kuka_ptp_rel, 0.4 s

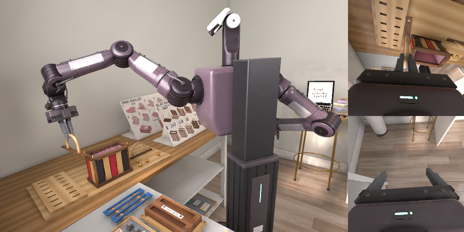R joints -49 31 12 126 25 -60 51, 322 -477 -5, 40 -55 -73, -81 -59 0, 110. L joints 137 38 95 71 70 58 13, 209 692 244, -18 -13 -97, 59 -80 0, 11. Torso joints 664. Base. Camera -721 499 542, 92 -28 -27, -31 -95 -6

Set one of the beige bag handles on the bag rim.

R: PTP_REL {A1 0.02, A2 -0.06, A3 0.05, A4 -0.03, A5 -0.11, A6 0.03, A7 0.03}
L: PTP_REL {A1 7.43, A2 -3.16, A3 2.44, A4 7.87, A5 -5.67, A6 2.88, A7 20.19}
L: GRIP(0.0)
